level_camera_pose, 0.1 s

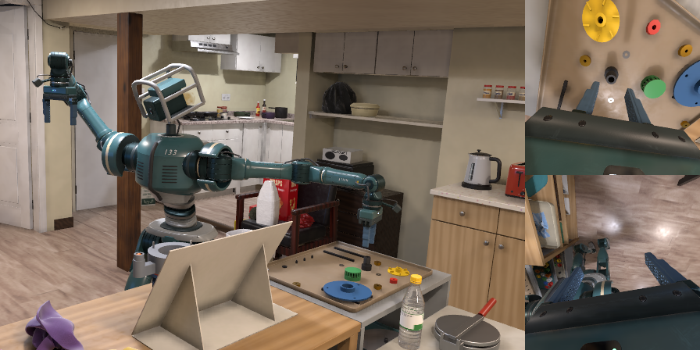R -715 185 1890, 0 100 0, -92 0 40, 110. L 401 544 1780, -1 100 -1, -51 -1 -86, 46. Base. Camera 652, 1 18 98, 100 -5 0
R321546722500600500408500540110 L600636695499600499449499414046 B500500500

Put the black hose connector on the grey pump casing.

L602641695500600500449500414046
